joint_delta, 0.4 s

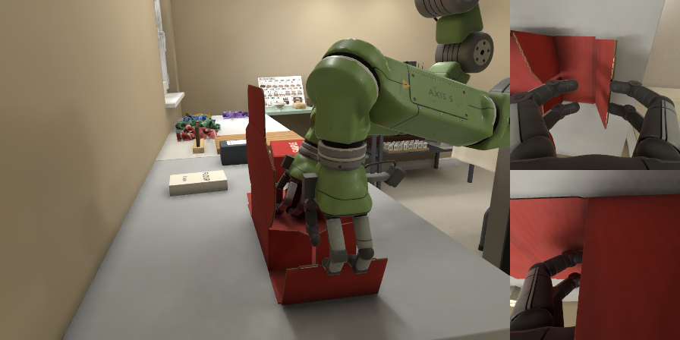R joints -16 -29 58 68 148 85 82, 518 -101 9, 45 0 -90, -1 100 0, 0, tips 19 -9 129, 18 5 129, -18 6 130, -18 -8 130. L joints 9 -8 61 55 61 -139 -43, 508 236 78, 0 -12 -99, -1 99 -12, 40, tips 18 26 129, 18 -30 130, -18 -30 130, -18 27 129. Torso joints 723. Base. Camera 666 675 346, -10 -96 -28, -99 12 -4

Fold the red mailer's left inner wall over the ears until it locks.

R499499489499505481511501t499512492i500482488m500481485r500520485 L538523463493490521447503t500504501i500500500m500500500r500499501 B500500500
